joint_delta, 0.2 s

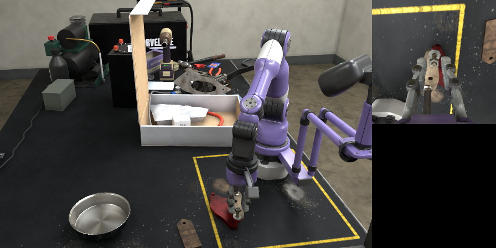R joints -56 18 110 0 53 146, 168 254 79, 0 0 -100, 100 0 0, 22. Camera 385 883 658, -12 -87 -48, -99 14 0

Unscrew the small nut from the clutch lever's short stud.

R501500500499500651489
